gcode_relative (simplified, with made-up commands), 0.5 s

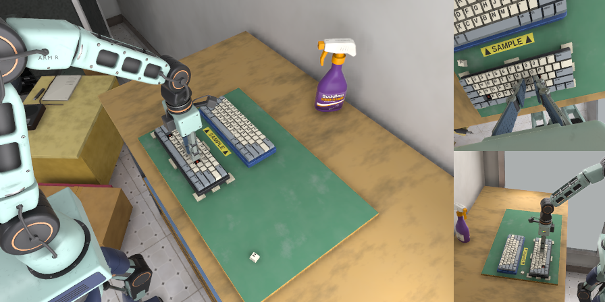R 439 73 1036, 1 1 -100, -1 -100 -1, 22. Base. Camera 243 -511 1754, 30 56 -77, 83 -55 -8

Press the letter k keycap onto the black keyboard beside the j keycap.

G91 G1 X7.2 Y-0.9 Z1.3 A-0.5 B-5.3 C0.0 S0.7
